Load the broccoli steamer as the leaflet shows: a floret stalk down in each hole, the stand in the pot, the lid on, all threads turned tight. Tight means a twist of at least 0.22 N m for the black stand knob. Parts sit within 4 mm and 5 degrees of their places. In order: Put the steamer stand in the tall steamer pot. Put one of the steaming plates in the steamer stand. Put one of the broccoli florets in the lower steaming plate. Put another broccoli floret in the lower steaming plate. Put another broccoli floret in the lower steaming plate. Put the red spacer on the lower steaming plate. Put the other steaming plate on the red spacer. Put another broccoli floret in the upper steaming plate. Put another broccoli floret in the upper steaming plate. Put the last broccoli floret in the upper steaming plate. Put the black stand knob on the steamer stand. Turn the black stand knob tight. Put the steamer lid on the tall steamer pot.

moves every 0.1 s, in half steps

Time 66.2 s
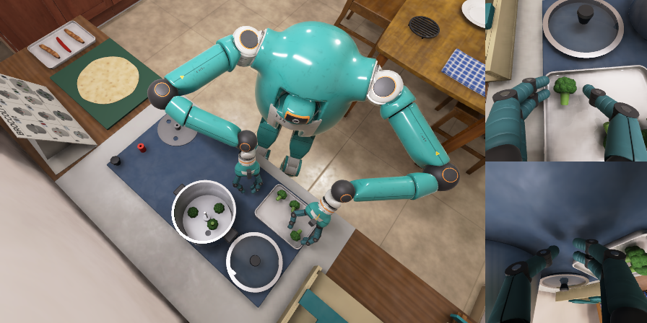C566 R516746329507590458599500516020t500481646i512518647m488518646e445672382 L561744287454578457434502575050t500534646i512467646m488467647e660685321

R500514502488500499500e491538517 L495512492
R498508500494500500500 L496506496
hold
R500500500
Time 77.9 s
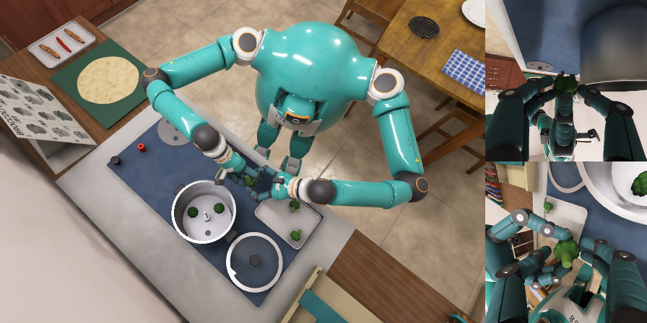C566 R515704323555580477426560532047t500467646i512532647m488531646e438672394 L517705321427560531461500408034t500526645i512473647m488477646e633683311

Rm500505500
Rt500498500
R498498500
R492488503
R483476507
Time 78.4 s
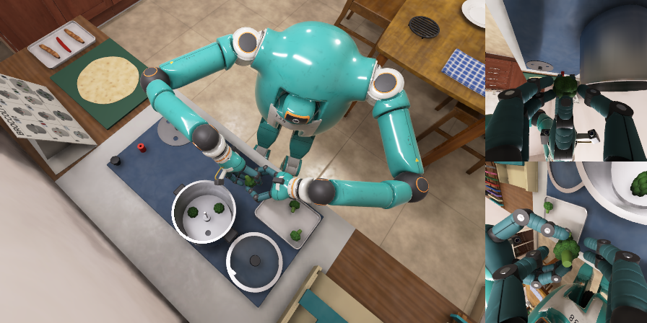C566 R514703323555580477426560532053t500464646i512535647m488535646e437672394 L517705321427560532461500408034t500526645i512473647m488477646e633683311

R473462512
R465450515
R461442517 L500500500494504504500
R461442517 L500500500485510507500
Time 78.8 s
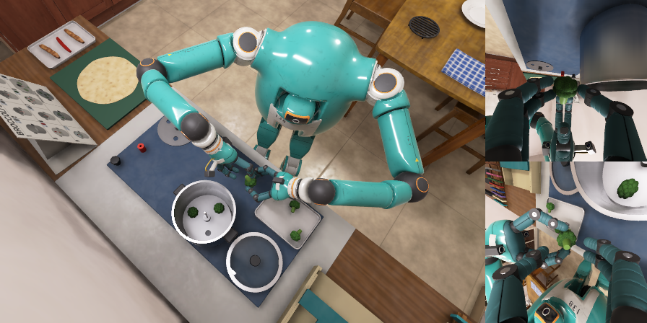C566 R507693326555580477426560531053t500464646i512535647m488535646e435667399 L517705321427560531460498409034t500526645i512473647m488477646e633683311

R465448515 L500500500467526514500
R471458512 L500500500448542520500
R483476507 L500500500434552527500t500494499i500507499m500502500
L500500500428558531500t500493498i500508498m500503499
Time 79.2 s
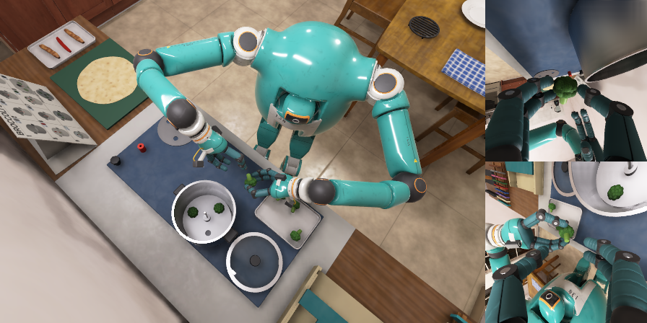C566 R501685328555580477427560531053t500464646i512535647m488535646e434663403 L517705321426560531440462430034t500526645i512473647m488477646e633685312

L502500500426560531500t500492498m500504499
R500500500 L502500500426558531500i500509498
L500500500426560531500t500492498
L500500500426560531500
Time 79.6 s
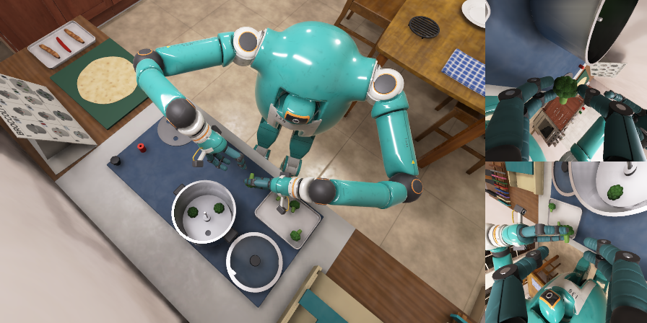C566 R501684328555580477426560531053t500464646i512535647m488535646e434663403 L517705321426560531435425492033t500526645i512473646m488478646e632689312

L500500500426560531500
R502502500 L500500500426560531500
R506510496 L500498500426558531500
R513520493 L500500500426558531500
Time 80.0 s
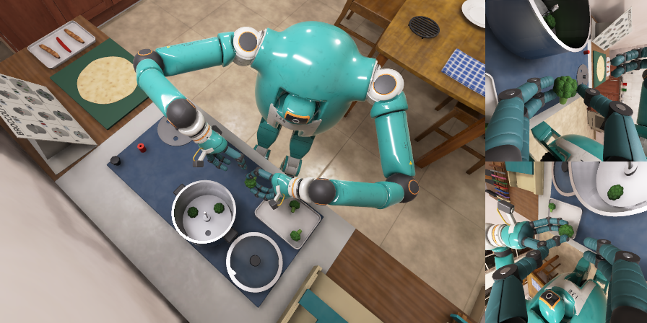C566 R502685328555580477426560531053t500464646i512535647m488535646e434663403 L517705321426560531464427558033t500525645i512473646m488478646e631691313

R521530492 L500500500426560531500
R525536490 L500500500426560531500
R525536490 L502500500428560531500
R521530492498500500500 L502500500430556529500
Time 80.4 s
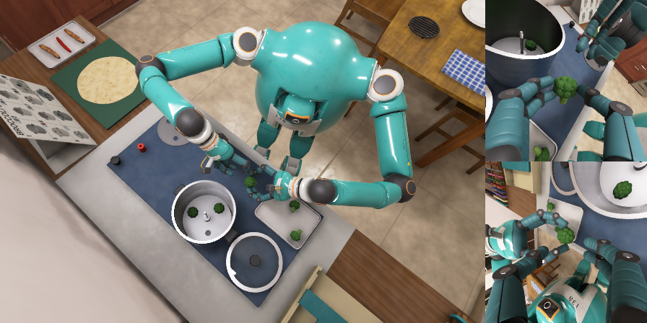C566 R506692326555580477426560532053t500464646i512535647m488535646e435667400 L517705322427560531513467594033t500525645i512473646m488478646e630693314

R514518495 L500498500442544524500
R506508496 L500500500461532515500
L500500500479518508500t500493498i500508498m500502500
R500502500 Lt500494498i500507498m500501500
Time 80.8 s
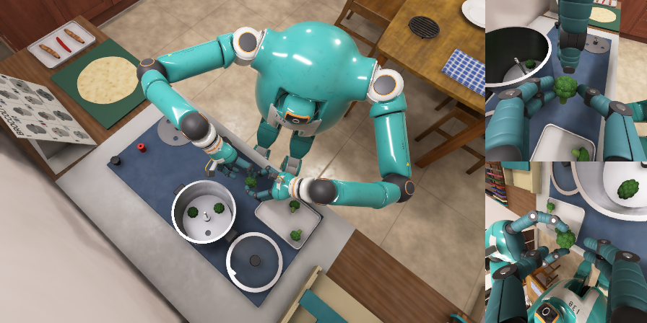C566 R508695325555580476426560531053t500464646i512535647m488535646e436668399 L517704321427560531539500592033t500525645i512473646m488478646e630694314

hold
Lt500494499
R500500500
R504506498
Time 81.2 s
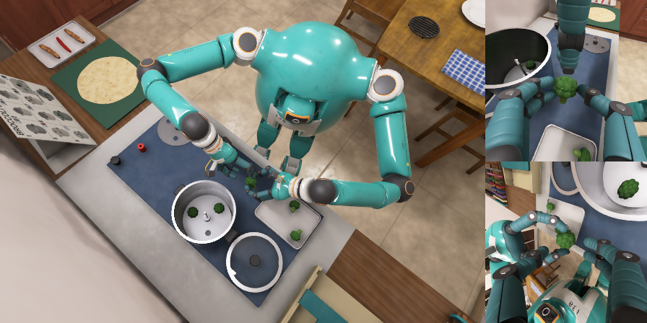C566 R508695325555580476427560531053t500464646i512535647m488535646e435668399 L517704321426560531539500592033t500526645i512473646m488478646e630694314

R510512497498502502500
R514518495
R519522493496502502500
R519526491
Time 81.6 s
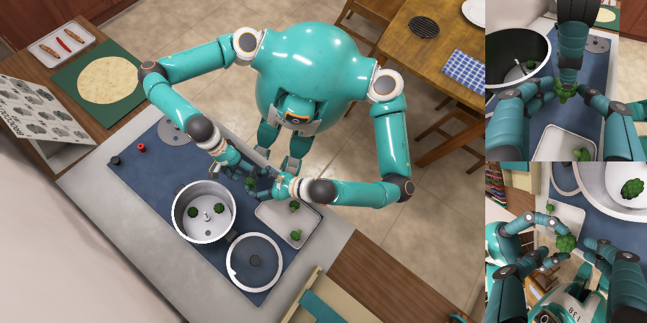C566 R511699324554580474426560531053t500464646i512535647m488535646e436670397 L517704321426560531539500592033t500526646i512473646m488478646e630694314

R517524493
R512518495
R508512495
hold
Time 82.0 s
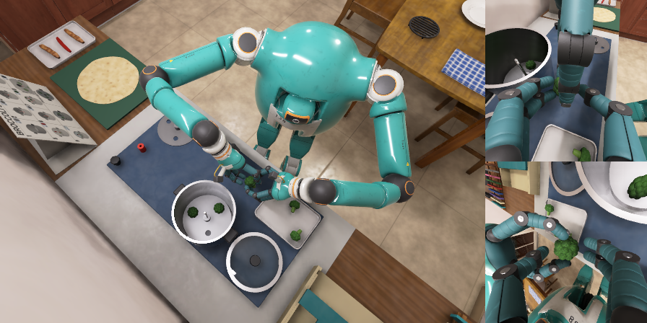C566 R514703323554580474426560531053t500464646i512535647m488535646e437672395 L517704321426560531539500592033t500526646i512473646m488478646e630694314

hold
Rt500504500i500496500m500496500
Rt500512500i500488500m500488500
Rt500512500i500488500
Rt500512500i500487500m500488500
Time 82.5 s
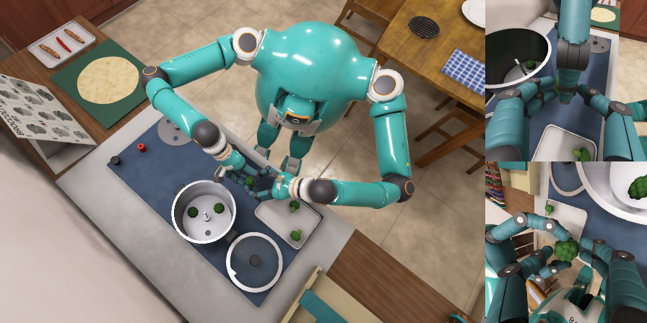C566 R514703323554580474426560531037t500472646i512526647m488526646e437672395 L517704321426560531539500592033t500526646i512473646m488478646e630694314

Rt500501499i500500499m500501500
Rt500504498i500499499m500499499
Rt500508497i500497498m500496498
hold
Rt500510497i500494498m500493498
hold
Rt500509498
Ri500495499
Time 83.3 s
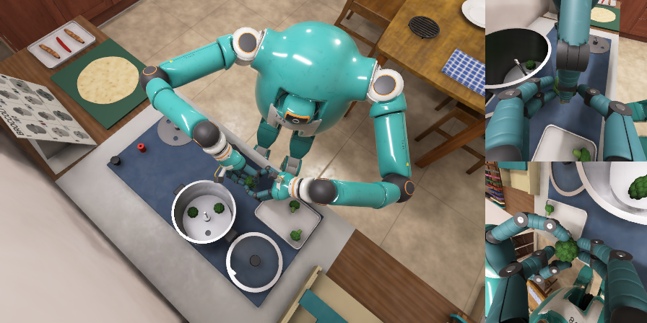C566 R514703323554580474426560531034t500474645i512524646m488526646e437672395 L517704322426560531539500592033t500526646i512473646m488478646e630694314

hold
Lt500495498i500505499m500501500
Lt500498500i500502500
Lt500501500i500499500m500499500
Lt500502500i500498500m500498500
Lt500503500i500497500m500496500
Lt500504500i500496500m500495500
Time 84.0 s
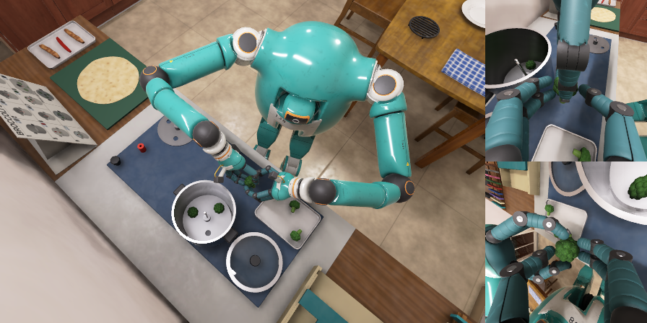C566 R514703323554580474426560531033t500475645i512525646m488526646e437672395 L517704321426560531539500592038t500528646i512471647m488476646e630694314

Lt500506500i500494500m500491500
Li500497500
hold
hold
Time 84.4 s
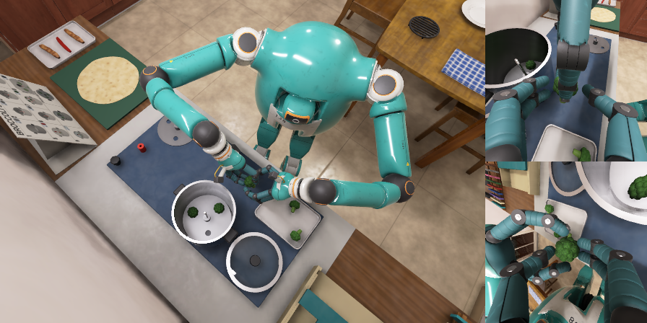C566 R514703323554580474426560531033t500475645i512525646m488526646e437672395 L517704321426560531539500592050t500534646i512467647m488467646e630694314

L502498500
R492490503502502500500 L514488495
R484478503504506498500 L531480486500498498500
R472470494512520499500 L554482476500488496500
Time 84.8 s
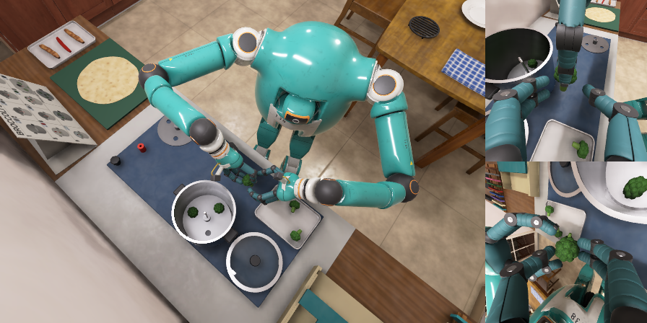C566 R512700323553580474428560535033t500475645i512525646m488526646e437671396 L522702319426561530537500593050t500534646i512467647m488467646e633693314

R463468479522538498500 L571494467501476490500
R461472463532556496500 L579520460501460484500
R460476451540568497500e518460467 L581544456502446478500
R460480447542570497500e523460460 L579558456502440478500
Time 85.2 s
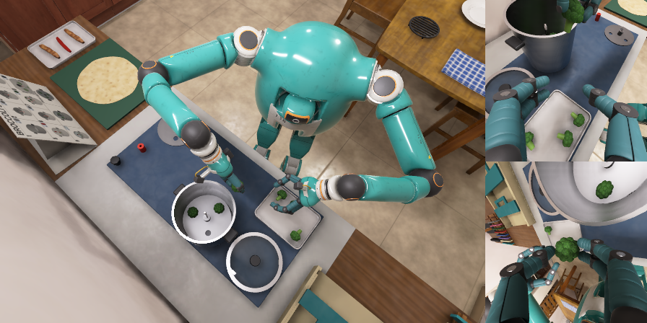C566 R503694314544586474453546575033t500475645i512525646m488526646e439664392 L539708310429570506505496600050t500534646i512467647m488467646e650688317

R458480447540572497500 L579560456501438480500
R458488447538574497500 L579564456501436484500
R460492447532574498500 L580558454497436490500
R460502447530576498500 L577560456497436492500
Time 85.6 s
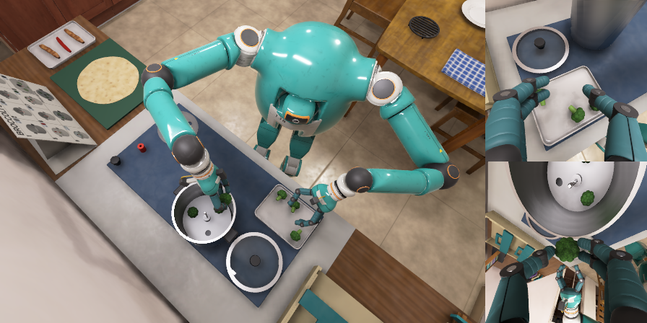C566 R493692303532592478503522597033t500475645i512525646m488526646e445657383 L557721299441577474459499591050t500534646i512467647m488467646e663687323

R458506447528578500500 L571560457496438494500
R456506447526580500500 L549556464496452496500
R458508445524580502500 L524552472498472496500
R460512447522580502500 L505546480498486498500
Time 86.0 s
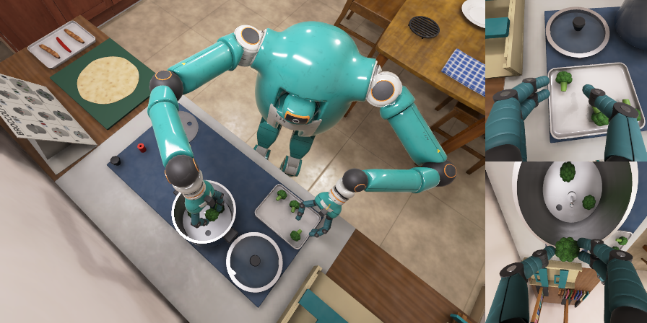C566 R484694291519596481558504582033t500475645i512525646m488526646e453654374 L566733292454578457434502575050t500534646i512467647m488467646e667693327

R464518451520582503500 L495536486
R474534468516584503500 L492522493500500500500
R487550481512580505500 L494510498
R495568492508566505500
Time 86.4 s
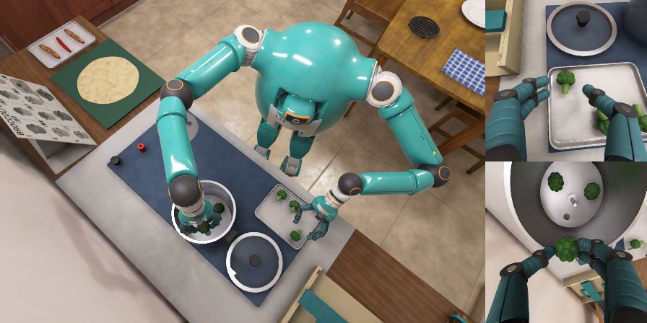C566 R479703285506599485593500536033t500475645i512525646m488526646e461654367 L565737291454577456433503574050t500534646i512467647m488467646e665697327

R500578498506548502500
R500584500504524502500
R500582500500508500500
R500568500
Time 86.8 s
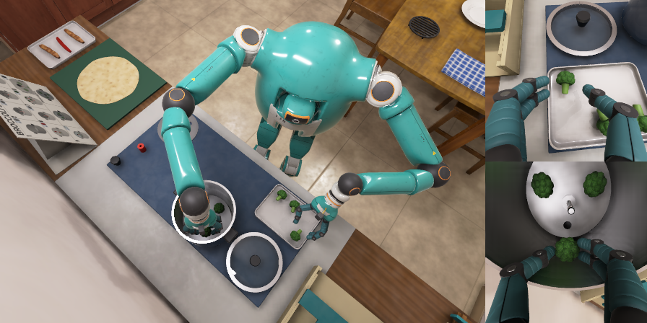C566 R479720285503599486598500519033t500475645i512525646m488526646e461662366 L565737291454577456433503574050t500534646i512467647m488467646e665697327

R498546500
R500524500
hold
hold
hold
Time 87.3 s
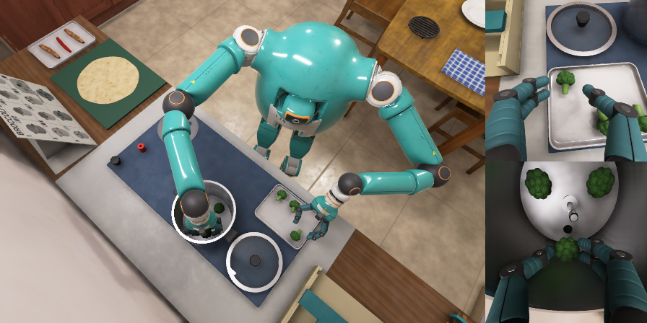C566 R478725285503599486598500520033t500475645i512525646m488526646e460665366 L565737291454577456433503574050t500534646i512467647m488467646e665697327

R500506504
R501514508
R501524512
R501532514
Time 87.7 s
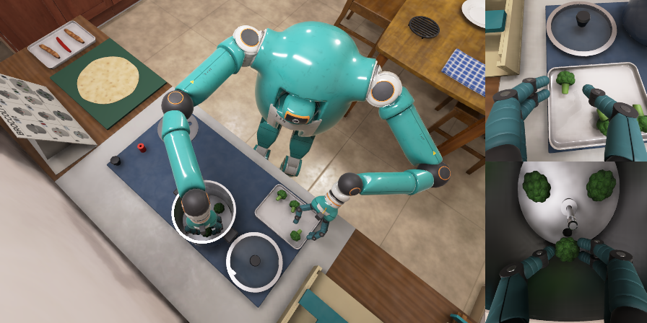C566 R479727287503599486598500520033t500475645i512525646m488526646e459666367 L565737291454577456433503574050t500534646i512467647m488467646e665697327

R499534510
R502530504
R502528498
R502526496
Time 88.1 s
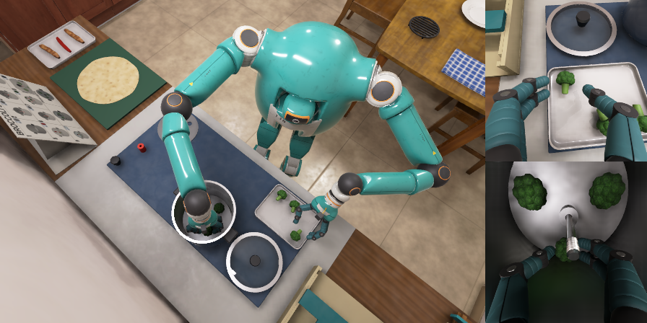C566 R479734288503599486598500520033t500475645i512525646m488526646e458669368 L565737291454577456433503574050t500534646i512467647m488467646e665697327

R500520496
R500516498
hold
hold
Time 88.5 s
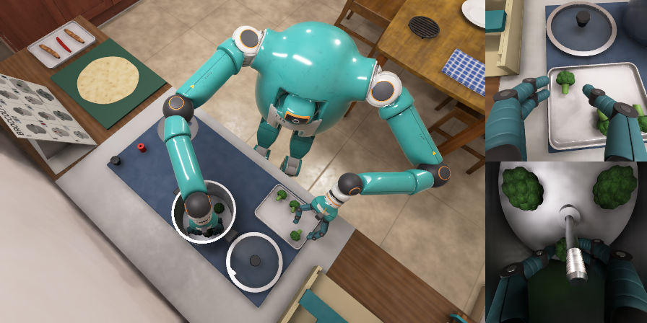C566 R479738288503599486598500520033t500475645i512525646m488526646e459671368 L565737291454577456433503574050t500534646i512467647m488467646e665697327

hold
Rt500506498i500496499m500495499
Rt500502500i500499500m500498500
Rt500499500i500501500m500501500
Rt500498500i500502500m500502500
Rt500497500i500503500m500503500
Rt500496500i500504500m500504500
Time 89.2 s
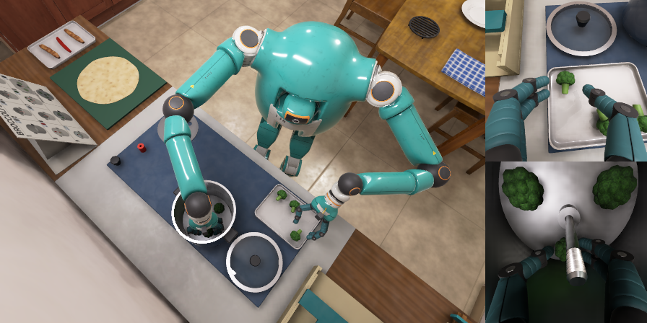C566 R479738288503599486598500520038t500472646i512527647m488528646e459671368 L565737291454577456433503574050t500534646i512467647m488467646e665697327

Rt500495500i500505500m500505500
Rm500503500
hold
hold
R500498500
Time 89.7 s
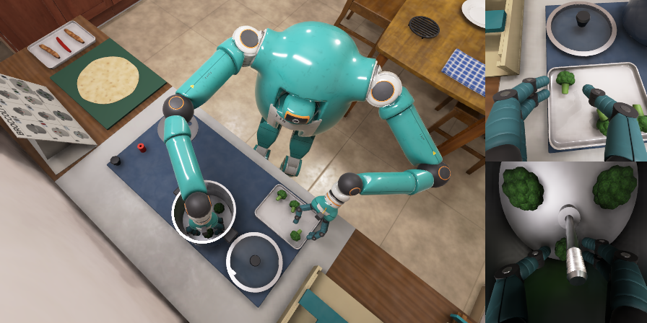C566 R479738288503599486598500520047t500467646i512532647m488532646e459671368 L565737291454577456433503574050t500534646i512467647m488467646e665697327

R500480500
R500454500
R500422500
R500398500t500504500i500496500m500496500
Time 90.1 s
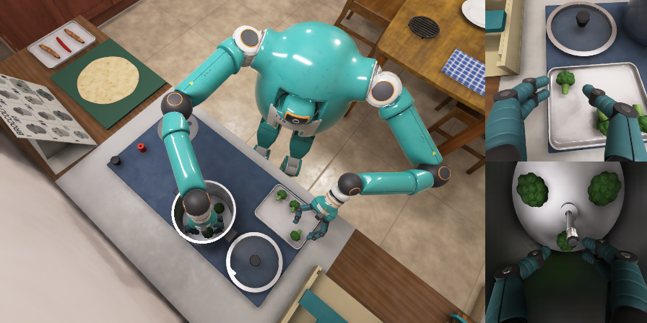C566 R479728288503599486598500520047t500467646i512532647m488532646e458667368 L565737291454577456433503574050t500534646i512467647m488467646e665697327

R500388500502500500500t500503499i500498500m500498500
R498390504t500503500i500497500m500497500
R491404513502500500500t500503500
R476424528504500502500t500506499i500496499m500496499
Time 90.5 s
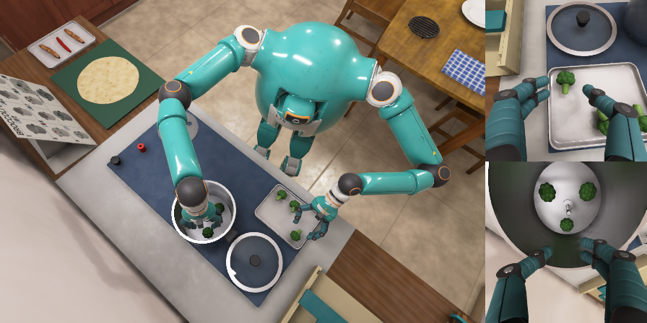C566 R478705289503599487598500520041t500471645i512529647m488529646e458655369 L565737291454577456433503574050t500534646i512467647m488467646e665697327

R454458553t500501500i500499500m500499500 L500500500
R436488574504500500500t500498500
R426506585504500500500e434492579
R423508589504500500500
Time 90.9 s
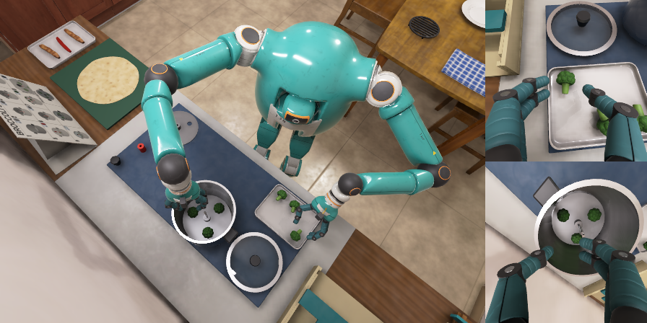C566 R466700303502599489598500520039t500472645i512528646m488528646e447652381 L565737291454577456433503574050t500534646i512467647m488467646e665696328

R425508589504500500500
R425512589506500500500
R424512585506500500500
R426516585
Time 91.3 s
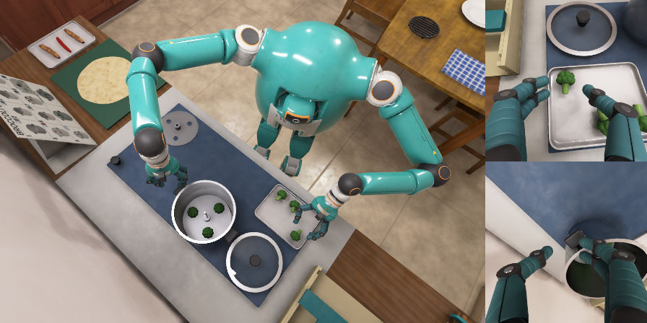C566 R449702322501600492598500520040t500471645i512528646m488528646e437651400 L565737291454577456433502574050t500534646i512467647m488467646e665696328

R428528585504500500500
R428540583504500500500
R430548581504500500500
R430548581506500502500
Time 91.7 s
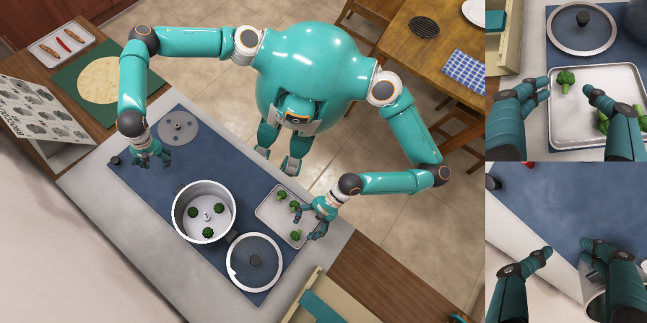C566 R434710340501600495598500520040t500471645i512528646m488528646e431652418 L565737291454577456433502574050t500534646i512467647m488467646e665696328

R430548579
R430550579504500500500
R430550581504500500500
R432548579504500500500
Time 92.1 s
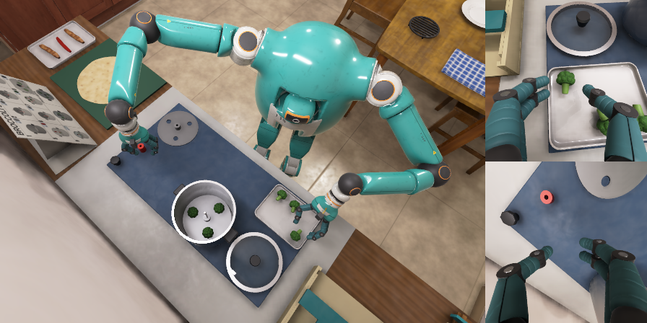C566 R419721358501600498598500520040t500471645i512528646m488528646e431652432 L565737291454577456433503574050t500534646i512467647m488467646e665696328

R436548574504500502500
R447546562
R465544540502500500500
R485540517
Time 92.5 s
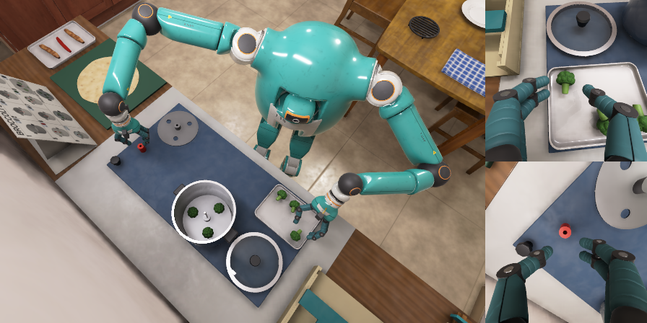C566 R408731371500600500598500520040t500471645i512528646m488528646e431651439 L565737291454577456433503574050t500534646i512467647m488467646e665696328

R496532504
R498522500
R500510498
hold
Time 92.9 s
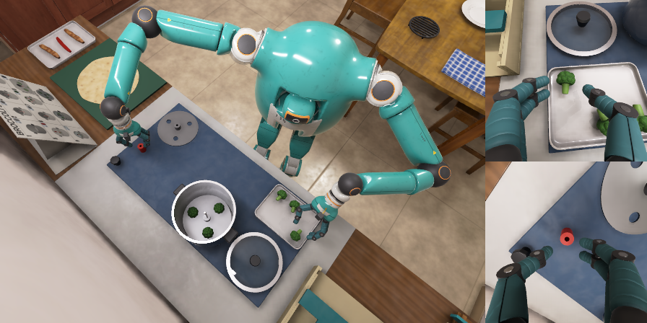C566 R407736372500600500598500520040t500471645i512528646m488528646e431653438 L565737291454577456433503574050t500534646i512467647m488467646e665696328

hold
R500512504
R500526506
R497538508
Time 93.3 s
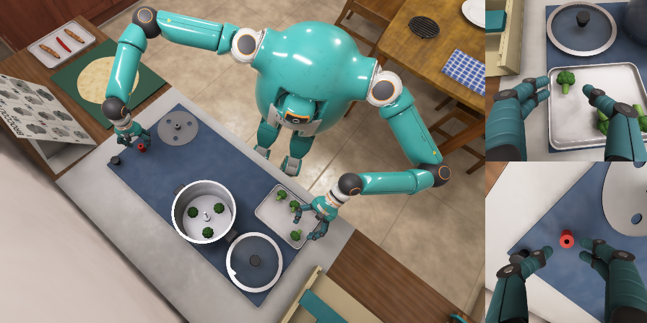C566 R407738372500600500598500520040t500471645i512528646m488528646e431654438 L565737291454577456433503574050t500534646i512467647m488467646e665696328

R498542506e497508490
R500536504
R500522500
R500508500
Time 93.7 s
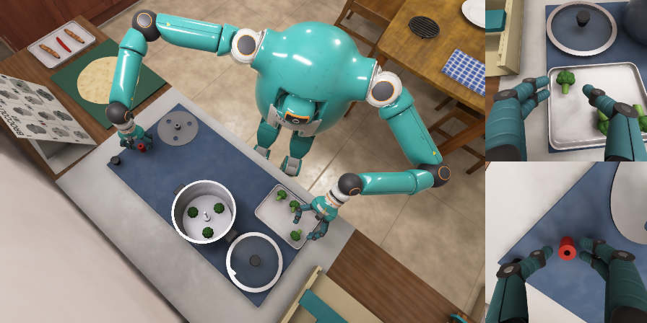C566 R407746373500600500598500520040t500471645i512528646m488528646e430655437 L565737291454577456433503574050t500534646i512467647m488467646e665696328

hold
hold
Rt500503500i500496500m500496500
Rt500504500i500495500
Rt500504500i500495500m500496500
